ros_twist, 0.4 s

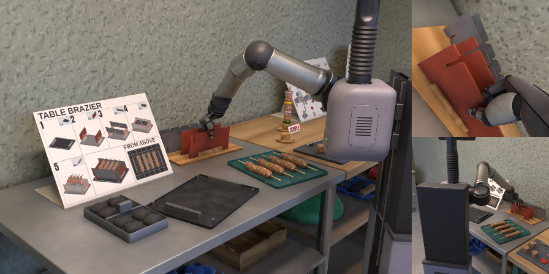R 487 -419 81, -18 -18 -97, 71 -70 0, 0, tips 13 34 104, 19 44 105, 5 44 105, -9 34 50. Base. Camera 375 1358 641, 7 -95 -30, -100 -8 2

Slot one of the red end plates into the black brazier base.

twist: {linear: {x: -0.001, y: 0.000, z: 0.058}, angular: {x: 0.00, y: 0.00, z: 0.00}}
gripper: {position: 0.000}
thumb: {thumb_x: 0.000, thumb_y: 0.000, thumb_z: 0.000}
index: {index_x: 0.000, index_y: 0.000, index_z: 0.000}
middle: {middle_x: 0.000, middle_y: 0.000, middle_z: 0.000}
ring: {ring_x: 0.000, ring_y: 0.003, ring_z: -0.005}
cmd_vel: {linear: {x: 0.000, y: 0.000}, angular: {z: 0.000}}
